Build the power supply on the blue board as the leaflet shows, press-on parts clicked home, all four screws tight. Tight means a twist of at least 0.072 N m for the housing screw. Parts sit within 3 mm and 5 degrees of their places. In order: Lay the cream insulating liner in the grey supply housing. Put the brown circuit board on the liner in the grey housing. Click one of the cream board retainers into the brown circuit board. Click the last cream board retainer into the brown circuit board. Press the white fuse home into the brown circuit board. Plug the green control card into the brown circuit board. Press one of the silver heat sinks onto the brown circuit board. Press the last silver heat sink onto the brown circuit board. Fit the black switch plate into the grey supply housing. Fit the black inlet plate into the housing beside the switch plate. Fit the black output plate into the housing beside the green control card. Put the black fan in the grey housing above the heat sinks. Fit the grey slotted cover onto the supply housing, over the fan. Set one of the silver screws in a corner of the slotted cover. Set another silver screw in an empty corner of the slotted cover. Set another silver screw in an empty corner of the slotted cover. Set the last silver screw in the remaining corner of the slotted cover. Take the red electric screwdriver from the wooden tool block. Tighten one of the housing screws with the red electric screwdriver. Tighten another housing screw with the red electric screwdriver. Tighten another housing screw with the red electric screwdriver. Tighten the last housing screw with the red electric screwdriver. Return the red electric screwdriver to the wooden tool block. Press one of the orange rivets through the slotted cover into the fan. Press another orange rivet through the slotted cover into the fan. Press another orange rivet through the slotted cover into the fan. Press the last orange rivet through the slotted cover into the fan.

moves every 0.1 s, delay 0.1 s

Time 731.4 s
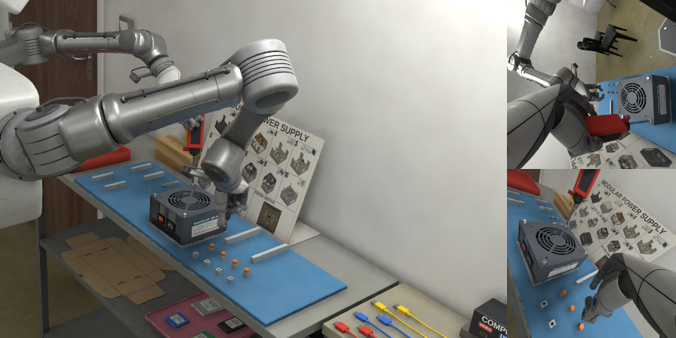C524 R500704618500600501533499594006t517535622i518567624m507547581r489544571e510588540 L472663675565575507491498600036t514478634i525426635m506426635r489426631e354631709

Lt500466490
Lt500466490
L500504499t501466490
Lt501466490
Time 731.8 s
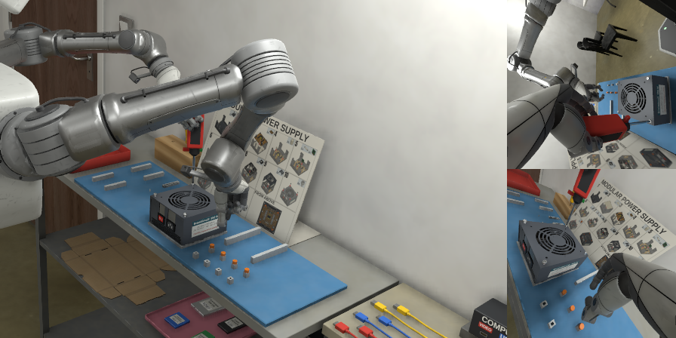C524 R500704618500600501533499594006t517535622i518567624m507547581r489544571e510588540 L472663675565575507491499600036t514478634i525426635m506426635r489426631e354631709

Lt501466490
Lt501466490
Lt501466490
Lt501466490
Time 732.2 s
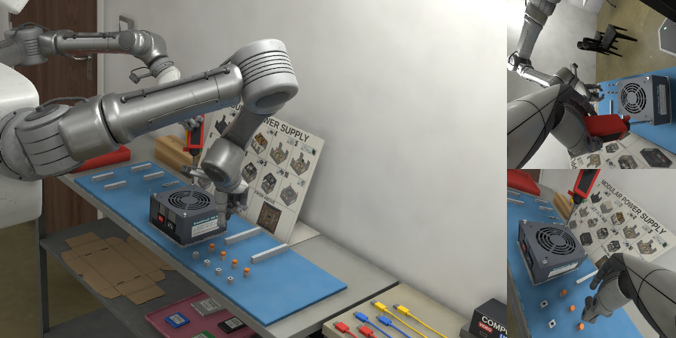C524 R500704618500600501533499594006t517535622i518567624m507547581r489544571e510588540 L472663675566575507491498600036t514478634i525426635m506426635r489426631e354631709

Lt501466490
Lt501466490
Lt501466490
Lt501466490r500506498
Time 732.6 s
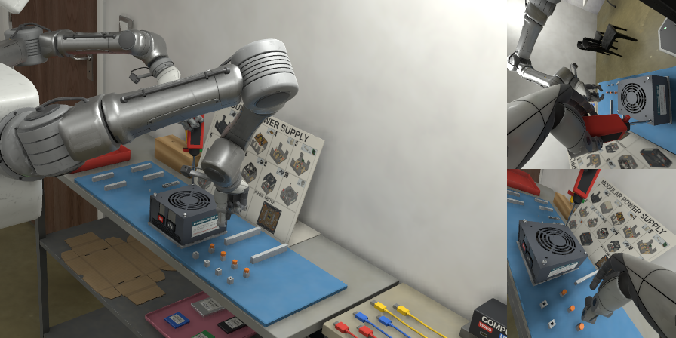C524 R500704618500600501533499594006t517535622i518567624m507547581r489544571e510588540 L472663675566575507491498600036t514478634i525426635m506426635r489426631e354631709

Lt501466490
Lt501466490
Lt501466490r500505499
L500504499t501466490
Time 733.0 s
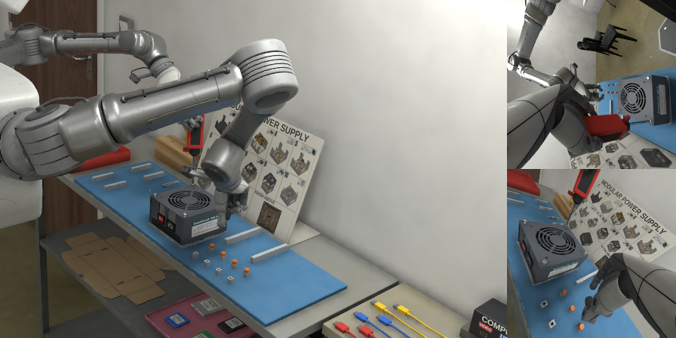C524 R500704618500600501533499594006t517535622i518567624m507547581r489544571e510588540 L472663675565575507491498600036t514478634i525426635m506426635r489426631e354631709

Lt501466490
Lt501466490
L499504500t501466490
Lt501466490
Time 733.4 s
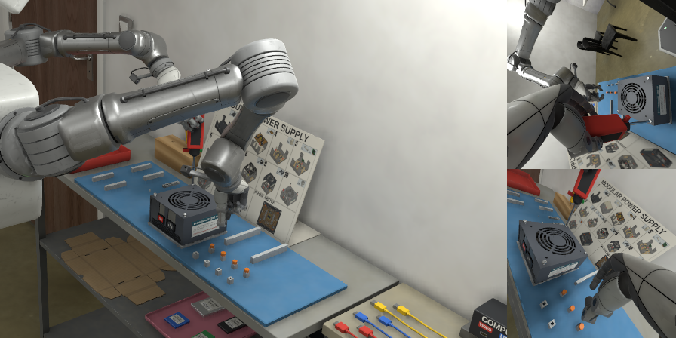C524 R500704618500600501533499594006t517535622i518567624m507547581r489544571e510588540 L473663675566575507491498600036t514478634i525426635m506426635r489426631e354632709

Lt501466490
Lt501466490
Lt501466490
Lt501466490
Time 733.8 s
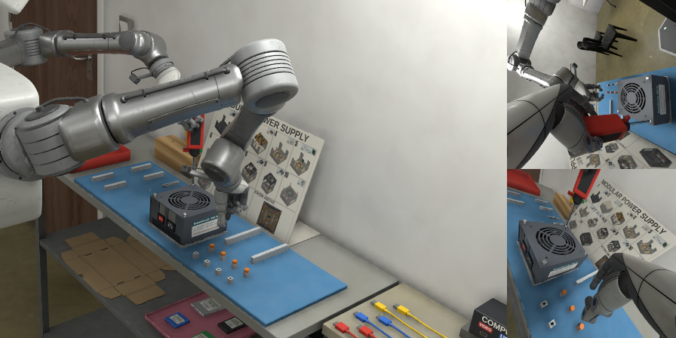C524 R500704618500600501533499594006t517535622i518567624m507547581r489544571e510588540 L472663675566575507491499600036t514478634i525426635m506426635r489426631e354632709

Lt501466490
Lt501466490r500506498
Lt501466490
Lt501466490
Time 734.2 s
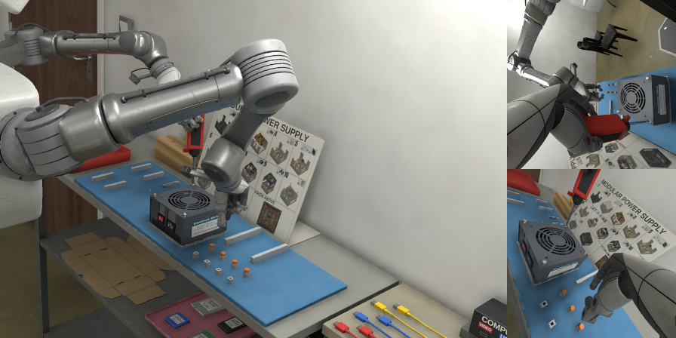C524 R500704618500600501533500594006t517535622i518567624m507547581r489544571e510588540 L472664675565575507491499600036t514478634i525426635m506426635r489426631e354632709

Lt501466490
Lt500466490r500505499
Lt500466490
Lt500466489
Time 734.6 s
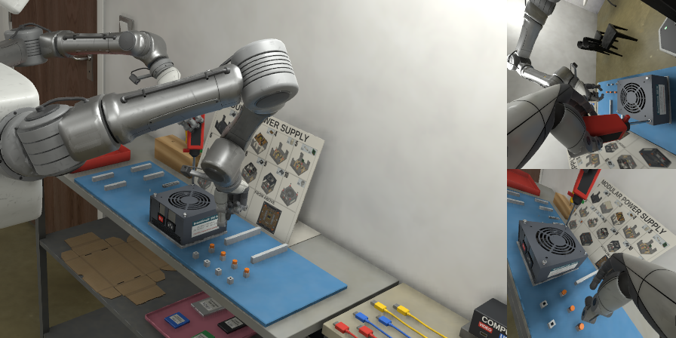C524 R500704618500600501533499594006t517535622i518567624m507547581r489544571e510588540 L473664675565575507491499600036t514478634i525425636m506426636r489426631e354632709

Lt500466490i499520494m500510496
Lt500467490r500506498
Lt500467490m500511496
Lt500467490
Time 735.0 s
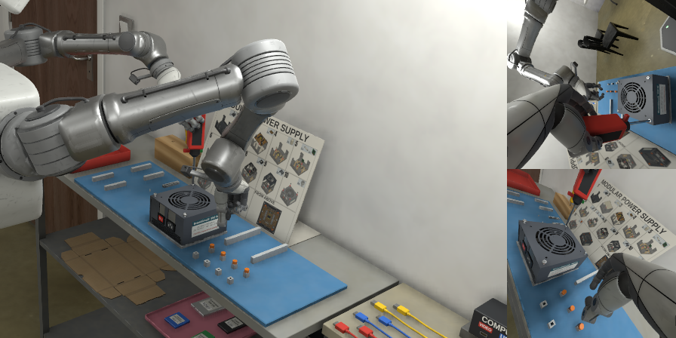C524 R500704618500600501533499594006t517535622i518567624m507547581r489544571e510588540 L473664675565575508489499599036t514477634i525424636m506425636r489427631e354632709

Lt500467490
L499501498501501500500t500467490
L499499498501500500500t500467490
L499499498500497501500t500467490
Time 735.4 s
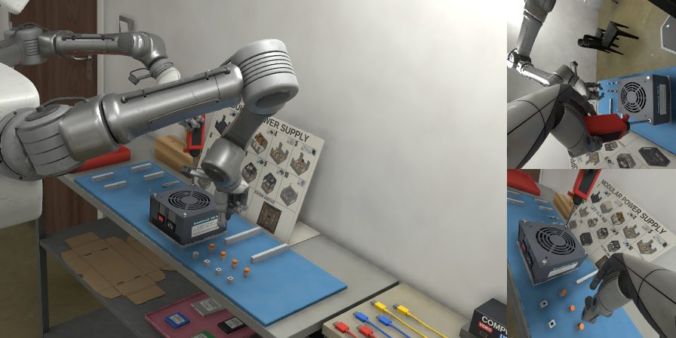C524 R500704618500600501533500594006t517535622i518567624m507547581r489544571e510588540 L473664675565575509488499599036t514477634i525424636m506425636r488427631e354631709

L499498498500495501500t500467490
L499497497501496500500t499467490
L499495497501497499500t500467490r500506498
L499491498500498499500t500466490e502493500
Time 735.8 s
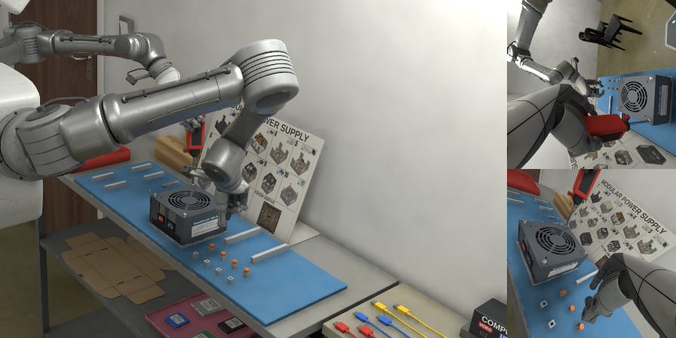C524 R500705618500600501533500594006t517535622i518567624m507547581r489544571e510588540 L473663675564576513481498598036t514478634i526425636m506425636r489426631e353630709

L501488497500499500500t500466490
L507488489t500466490i497519494r500505498
L516492479501502500500t500466490
L525495472501504500500t500466489r500505499
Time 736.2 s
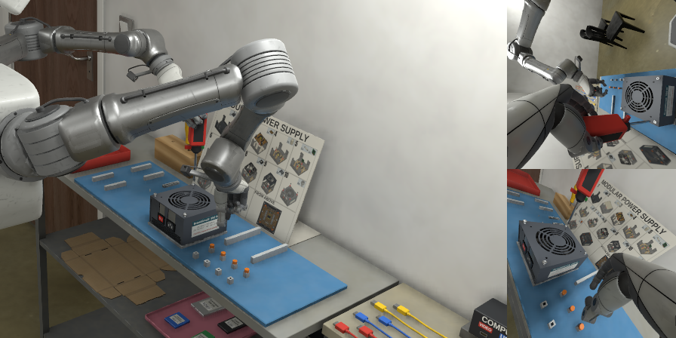C524 R500704618500600501533500594006t517535622i518567624m507547581r489544571e510588539 L475660672564576514480498598036t514478634i525426636m506426636r489426631e354627709

L529497468500505500500t500466489r500504499
L530498466500505499500t500466489
L529498466500505499500t500466489r500505499e540500490
L525499469500504500500t500466490
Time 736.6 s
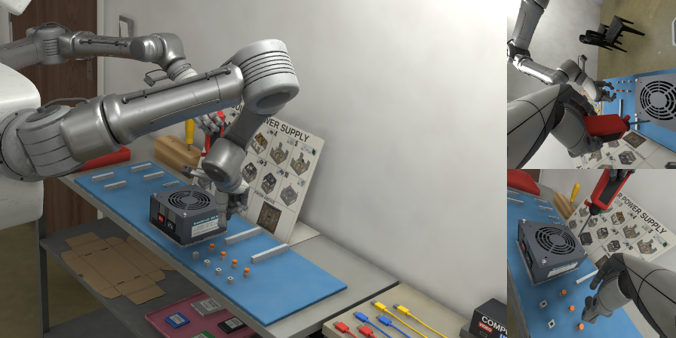C524 R500705618500600501533500594006t517535622i518567624m507547581r489544571e510588540 L487660659564576510487498599036t514478634i525425636m506426636r489426631e369629706

L521500475501503500500t500466490
L511500485501502499500t500466490
L503499494t499466489
Lt499466489
